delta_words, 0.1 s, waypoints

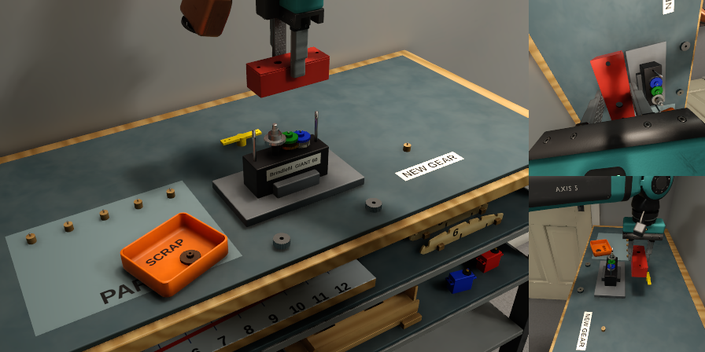R 28 354 823, 0 100 0, 49 0 -87, 43. Camera 520, -1 56 83, 100 2 0

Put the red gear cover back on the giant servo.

R left 25 up 1 near 36 tipaway 0 close 9
